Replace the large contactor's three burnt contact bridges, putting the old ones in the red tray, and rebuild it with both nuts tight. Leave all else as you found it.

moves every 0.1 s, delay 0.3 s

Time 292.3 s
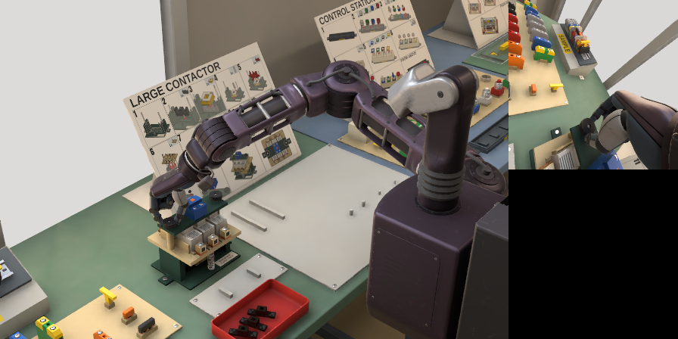C531 R461708555500600500401500517007t507526603i513553605m506537555r492533549l482533544e544653581

Rt514526489i505474488m500501499r500501499l500501499
Rt508514496i502486495
Rt500501500i501500500m500500501r500499500l500499500
R500498497t500498500i500502500m500499501r500499501l500499501
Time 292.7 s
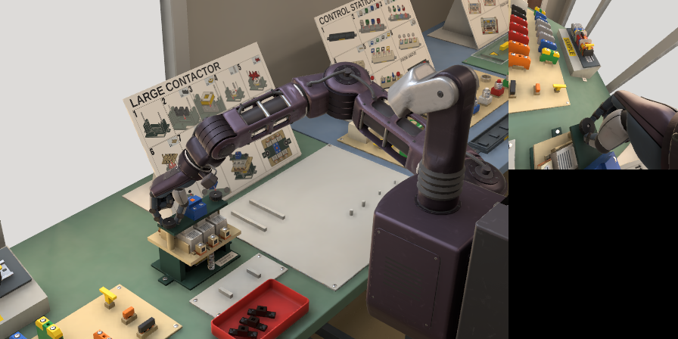C531 R461708555500600499400500507008t509525603i513553605m506538553r491535548l482534543e545654582

R500498497t501496500i500503500
Rt503489500i500509500m500499502r500500501l500500501
Rt505487501i500512500m500500505r500500503l500500501
Rt504491501i500507500m500499506r500499503l501499504
Rt503497501m500500505r500500505
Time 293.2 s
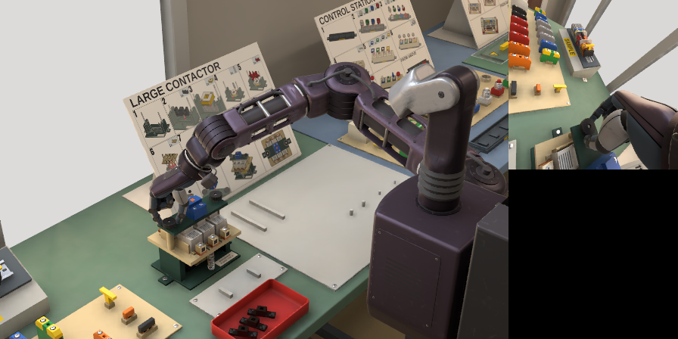C531 R461708555500600499400500507013t508522604i513557605m506537554r492534548l482534544e545654582

Rt501501500m499500504r500500504
R500495499
R500487499l500500502
R501478498t500489500i499512500m500500501r500500501
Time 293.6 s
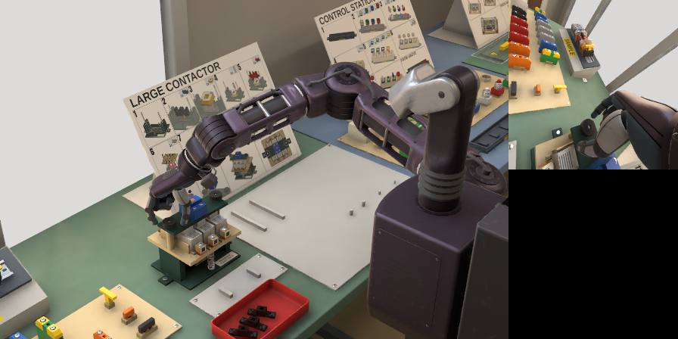C531 R461708555500600499400500507027t512512605i513566605m506536560r492533553l482533548e545654582

R503473498500501500500t500477499i500523499
R510469498500505500500
R523466497500512500500
R537463496501519500500e526462500
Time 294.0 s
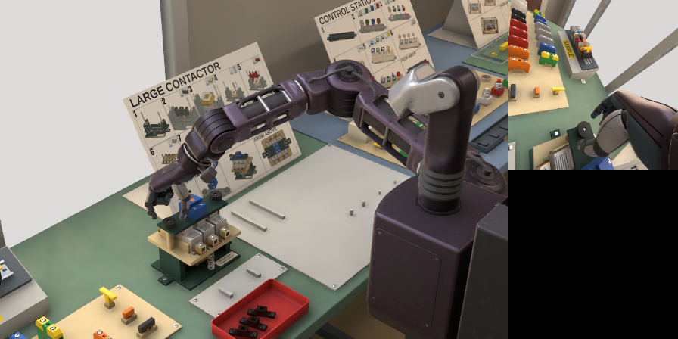C531 R461702555500600499400500507035t512507605i513573606m505536562r492533555l482533549e546651581

R549461495501525500500e532457497
R553462495501527499500e535456493
R552466495500526499500e536453485
R543472496500522499500e533454478
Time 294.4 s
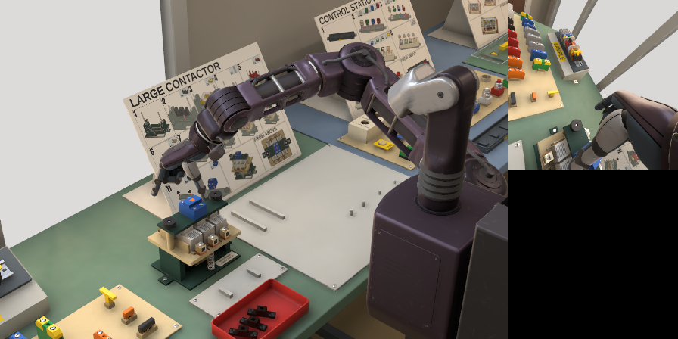C531 R471688554499600500403500526060t512490603i513587604m505536562r492533555l482533550e555637581

R531479496501517499500e526463477
R518487498501510499500e516478483
R507495499500504499500e507490492
hold
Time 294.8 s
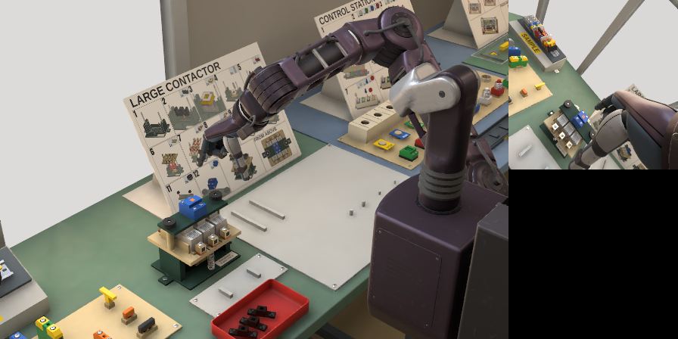C531 R490676552499600500417499556060t512490603i513587604m505536562r492533555l482533550e568620574

hold
hold
hold
hold
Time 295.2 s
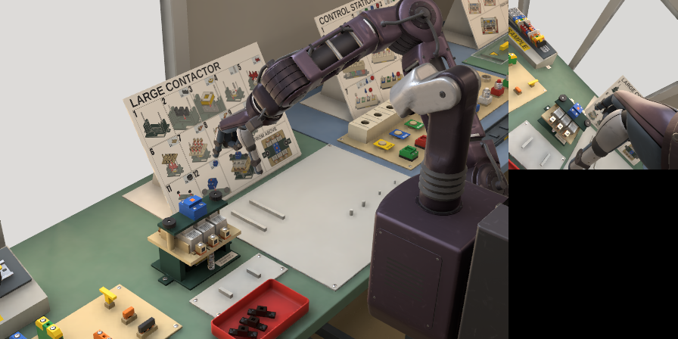C531 R493673552500600500421500561060t512490603i513587604m505536562r492533555l482533550e570618572

hold
hold
hold
hold
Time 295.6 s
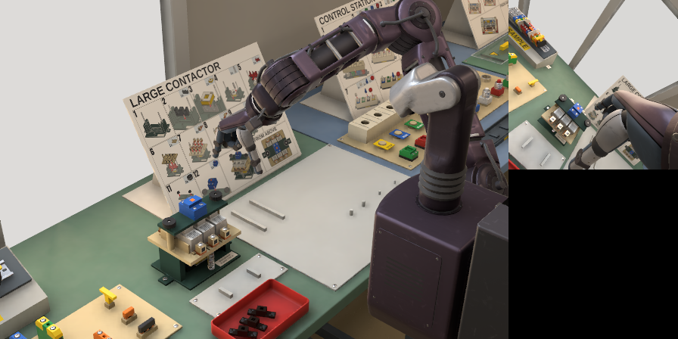C531 R493673552500600500420500561060t512490603i513587604m505536562r492533555l482533550e570618572

hold
hold
hold
hold
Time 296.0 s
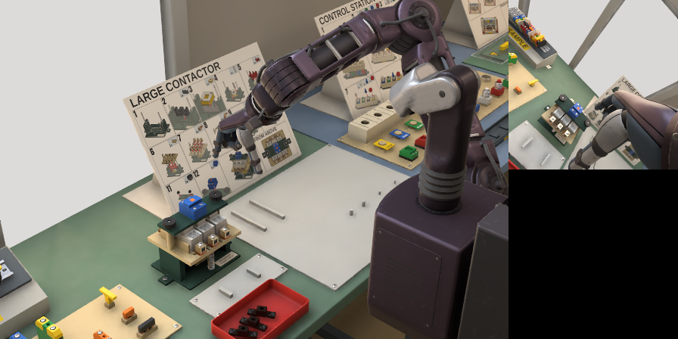C531 R493673552500600500420500561060t512490603i513587604m505536562r492533555l482533550e570618572

done
